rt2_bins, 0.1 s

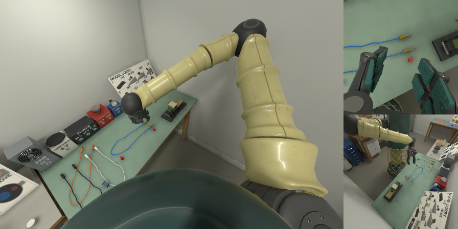R 572 56 984, 46 1 -89, 5 -100 1, 55. Base. Camera 126 -19 1488, 64 -15 -75, -23 -97 0

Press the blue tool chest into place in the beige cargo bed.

0 115 142 128 128 126 138 129 128 128 128
